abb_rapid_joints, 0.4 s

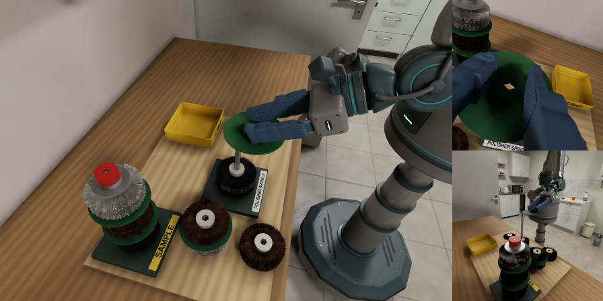R joints -41 40 121 -120 51 -20, 589 262 1140, 87 -13 -47, -14 -99 2, 33. Torso joints 387. Camera 604 626 1443, 7 -67 -74, -99 -11 1
MoveAbsJ [-40.8,39.6,121.3,-120.2,50.6,-19.8], vmax, fine, tool0;
g_MoveTo 33.2;
Set_torso [386.8];

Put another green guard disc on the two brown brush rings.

MoveAbsJ [-49.1,49.3,115.8,-114.1,54.8,-16.6], vmax, fine, tool0;
g_MoveTo 27.4;
